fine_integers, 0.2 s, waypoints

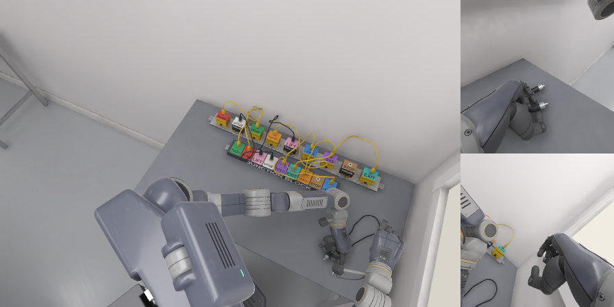R 553 -201 243, 66 15 -74, 63 44 64, 11, tips 18 28 107, 17 65 108, 6 44 74, -10 40 66, -22 39 60. L 455 -147 -2, -50 -2 -87, -2 100 -1, 11, tips 17 -29 107, 18 -65 108, 6 -43 73, -10 -40 66, -21 -39 60. Base. Camera 46 -133 1236, 28 40 -87, 78 -62 -3
55254,-20055,24277,12685,21783,6611,1100,1756,2829,10656,1746,6506,10772,643,4354,7427,-953,3992,6585,-2169,3896,5967,45474,-14650,-186,251,-26211,192,1060,1712,-2869,10675,1752,-6514,10765,649,-4344,7265,-966,-4018,6575,-2133,-3927,5966,0,0,0

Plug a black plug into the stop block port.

55251,-20070,24268,12689,21786,6615,1108,1761,2769,10702,1791,6550,10763,641,4364,7448,-955,3985,6581,-2155,3891,5968,45343,-14578,-399,261,-26194,143,1101,1698,-2853,10676,1727,-6558,10761,640,-4367,7378,-970,-4012,6557,-2084,-3941,5909,-1,4,1
